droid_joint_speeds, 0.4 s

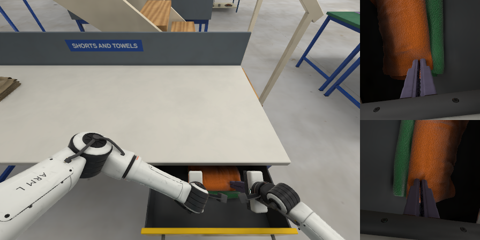R joints -18 37 -20 112 -156 54 -62, 355 -240 672, 41 19 -89, 91 -1 41, 4. L joints 59 -2 -121 87 -151 66 27, 356 -73 667, 41 -11 -91, -91 0 -41, 4. Torso joints 390. Base. Head 0 49. Camera 148 0 1356, 65 0 -76, 0 -100 0

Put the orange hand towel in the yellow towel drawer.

[-0.07, -0.04, 0.03, -0.03, -0.15, -0.25, -0.01, 0.95, -0.03, -0.04, -0.07, -0.04, -0.25, 0.09, 0.13, 0.95, 0.000, 0.000, 0.000, 0.000, 0.00, 0.00]
